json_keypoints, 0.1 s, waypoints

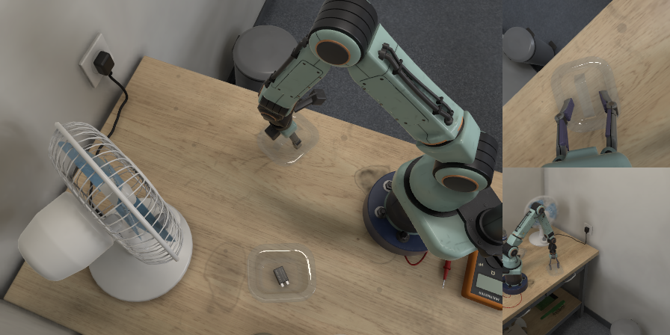R 147 -256 25, -25 -9 -97, -33 95 0, 45. Camera 388 108 885, -15 -35 -92, -92 40 -1
{"arm": {"points": [176.2, -245.3, 140.8, 157.4, -286.4, 25.0, 136.2, -224.9, 24.9]}}

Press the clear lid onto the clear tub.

{"arm": {"points": [176.5, -245.3, 141.4, 151.2, -267.5, 25.5, 143.0, -243.8, 25.5]}}
